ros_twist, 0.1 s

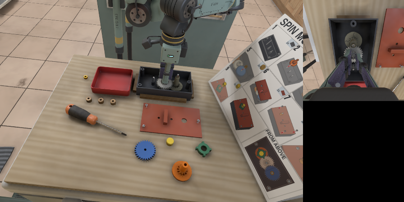R 552 149 68, 0 0 -100, 100 5 0, 11. Base. Camera 1032 135 516, -63 -3 -78, -14 99 7

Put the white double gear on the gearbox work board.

twist: {linear: {x: 0.000, y: 0.000, z: 0.054}, angular: {x: 0.00, y: 0.00, z: 0.00}}
gripper: {position: 0.007}
cmd_vel: {linear: {x: 0.000, y: 0.000}, angular: {z: 0.00}}
